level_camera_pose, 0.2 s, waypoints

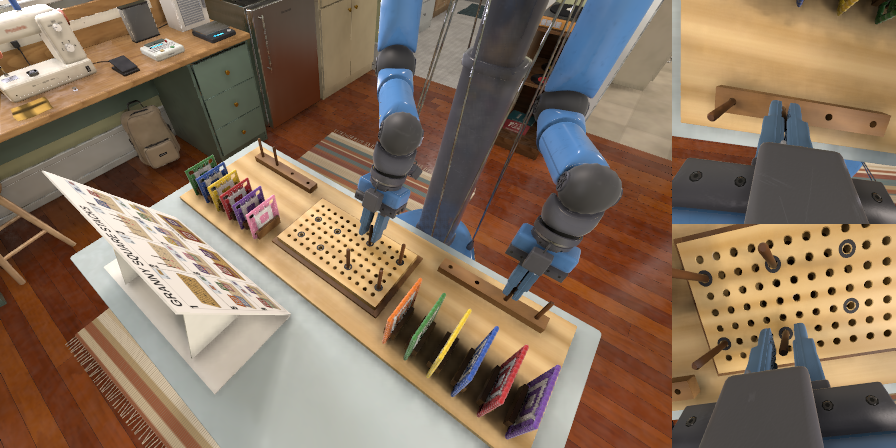R 65 556 442, -19 95 -23, -77 0 64, 22. L 326 559 301, -19 96 -23, -76 0 64, 7. Base. Camera 634, -2 77 64, 100 2 0
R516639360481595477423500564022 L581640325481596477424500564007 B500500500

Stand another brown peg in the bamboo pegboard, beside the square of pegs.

R516633361481595477423500564022 L581634325481596477424500565000
